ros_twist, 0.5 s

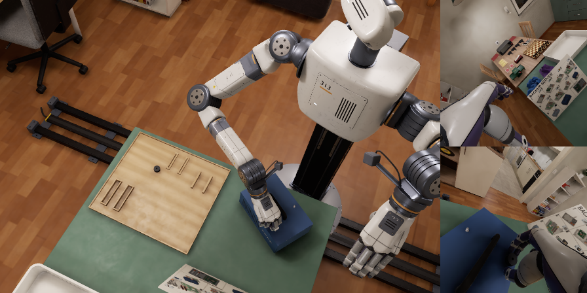R 413 6 113, 2 4 -100, 32 95 4, 29, tips 15 25 125, 24 69 125, 6 69 125, -10 41 64, -21 39 59. L 522 259 602, 0 0 -100, -100 0 0, 96, tips 15 12 123, 21 -106 124, 4 -106 125, -13 -107 122, -28 -104 102. Base. Camera 954 171 1487, -42 -30 -86, -62 79 3

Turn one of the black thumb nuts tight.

right_twist: {linear: {x: 0.000, y: -0.001, z: 0.001}, angular: {x: -0.01, y: 0.00, z: 0.02}}
right_gripper: {position: 0.024}
right_thumb: {thumb_x: 0.001, thumb_y: 0.009, thumb_z: -0.001}
right_index: {index_x: 0.000, index_y: -0.009, index_z: 0.000}
right_middle: {middle_x: 0.000, middle_y: -0.011, middle_z: 0.002}
right_ring: {ring_x: 0.000, ring_y: 0.000, ring_z: 0.003}
right_little: {little_x: 0.000, little_y: 0.000, little_z: 0.000}
left_twist: {linear: {x: 0.000, y: 0.000, z: 0.000}, angular: {x: 0.00, y: 0.00, z: 0.00}}
left_gripper: {position: 0.096}
left_thumb: {thumb_x: 0.000, thumb_y: 0.000, thumb_z: 0.000}
left_index: {index_x: 0.000, index_y: 0.000, index_z: 0.000}
left_middle: {middle_x: 0.000, middle_y: 0.000, middle_z: 0.000}
left_ring: {ring_x: 0.000, ring_y: 0.000, ring_z: 0.000}
left_little: {little_x: 0.000, little_y: 0.000, little_z: 0.000}
cmd_vel: {linear: {x: 0.000, y: 0.000}, angular: {z: 0.000}}
